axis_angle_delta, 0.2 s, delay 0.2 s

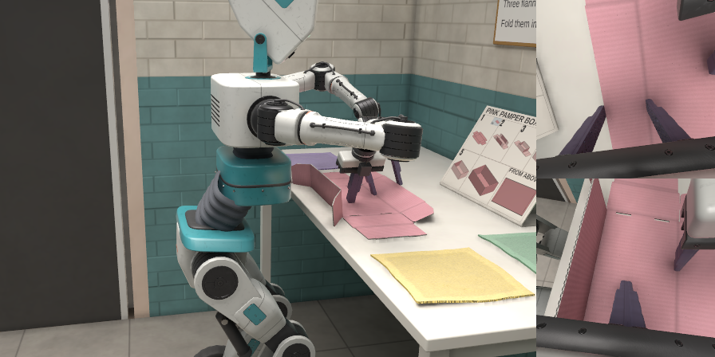R 334 -42 19, 0 43 -90, 100 0 0, 0. L 475 21 30, 32 0 -95, -95 0 -32, 78. Base. Camera -284 -1582 536, 22 94 -27, 97 -23 1

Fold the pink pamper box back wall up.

right position: 0.0 0.0 -0.6; rotation: -0.62 0.78 -0.03 0.3; gripper: 0.0
left position: -0.3 0.0 -0.1; rotation: 0.02 1.00 0.01 6.2; gripper: 9.2
base: 0.0 0.0 0.0
